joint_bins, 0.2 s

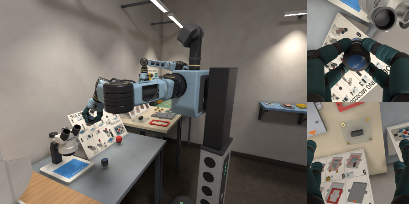R joints 109 27 -98 67 105 -97 -50, 564 -159 377, 0 0 -100, 0 100 0, 112, tips 19 -66 131, 19 66 131, -19 66 131, -19 -66 131. L joints 99 97 -99 128 -112 70 80, 450 406 278, 48 12 -87, 59 69 42, 11, tips 19 12 130, 19 -16 130, -19 -15 131, -19 12 130. Torso joints 724. Base. Camera -309 814 559, 61 -76 -22, -78 -62 1

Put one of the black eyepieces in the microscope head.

128 128 128 127 128 128 128 255 128 128 128 128 128 128 128 128 128 128 128 128 135 148 122 125 126 114 105 0 128 128 128 128 128 128 128 128 128 128 128 128 128 128 128 128
